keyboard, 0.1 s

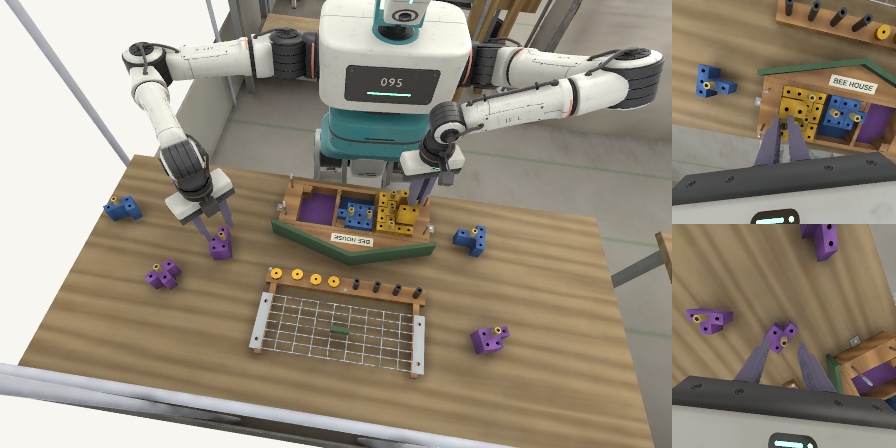R -259 779 431, 0 100 1, 75 -1 66, 50. L 228 744 505, 0 100 0, -98 0 -20, 13. Base. Camera 878, 3 87 50, 100 -4 0

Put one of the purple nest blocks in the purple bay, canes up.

L> x13
